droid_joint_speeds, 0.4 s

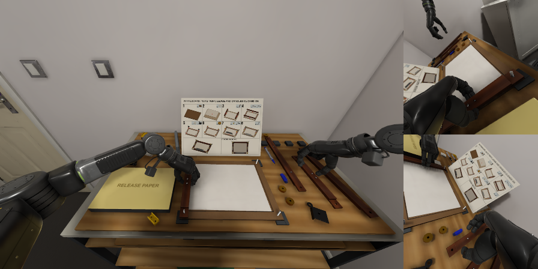R joints 62 82 -45 103 99 -65 -17, 462 -398 145, 0 0 -100, 82 57 0, 40, tips 15 19 125, 24 74 126, 7 75 125, -10 40 66, -22 39 60. L joints 78 36 -77 93 100 -63 -43, 477 59 40, 0 -1 -100, 3 100 -1, 25, tips 15 -28 124, 24 -68 125, 6 -68 125, -10 -43 56, -22 -42 51. Torso joints 228. Base. Head 0 30. Camera 136 -2 531, 81 0 -59, 0 -100 0

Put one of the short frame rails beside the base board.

[0.00, 0.00, 0.00, 0.00, 0.00, 0.00, 0.00, 0.58, 0.000, 0.000, 0.000, 0.000, 0.000, 0.000, 0.000, 0.000, 0.000, 0.000, 0.000, 0.000, 0.000, 0.000, 0.000, -0.01, 0.00, 0.00, 0.00, -0.01, 0.01, 0.00, 0.76, -0.004, 0.052, 0.015, 0.002, -0.023, 0.005, 0.002, -0.025, 0.008, 0.000, 0.000, 0.000, 0.000, 0.000, 0.000, 0.000, 0.000, 0.000, 0.000, 0.00, 0.00]
